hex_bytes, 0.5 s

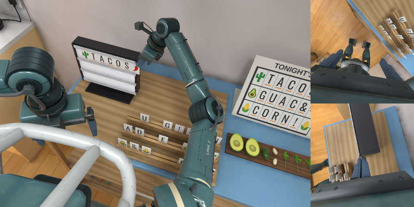R -24 571 631, -43 89 14, 31 0 95, 1. L -179 452 238, 0 100 0, 97 0 24, 110. Base. Camera 832, 5 80 60, 100 -7 0

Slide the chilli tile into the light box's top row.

812804809800800800DA2800800800800800800000800800800
